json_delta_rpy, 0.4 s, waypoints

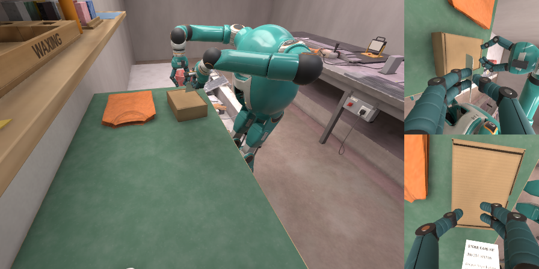R 476 -62 174, 0 1 -100, -99 -15 0, 30, tips 0 -24 146, 12 23 147, -12 23 146. L 452 87 239, 1 -76 -65, 0 -65 76, 0, tips 0 9 145, 12 -8 146, -12 -7 145. Base. Camera 755 882 585, -31 -72 -62, -92 39 1

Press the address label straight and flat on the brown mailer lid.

{"right": {"position": {"x": -0.2, "y": 0.4, "z": -0.8}, "rotation": {"roll": 0.1, "pitch": -0.3, "yaw": 0.0}, "thumb": {"thumb_x": 0.0, "thumb_y": 0.4, "thumb_z": 0.2}, "index": {"index_x": 0.0, "index_y": 0.4, "index_z": 0.1}, "middle": {"middle_x": 0.0, "middle_y": -0.3, "middle_z": 0.3}}, "left": {"position": {"x": 0.6, "y": -0.5, "z": 0.1}, "rotation": {"roll": 0.0, "pitch": 0.2, "yaw": 0.4}, "index": {"index_x": 0.0, "index_y": -0.3, "index_z": 0.2}, "middle": {"middle_x": 0.0, "middle_y": -0.6, "middle_z": 0.8}}, "base": {"forward": -2.7, "left": -13.8, "turn_left": -0.3}}
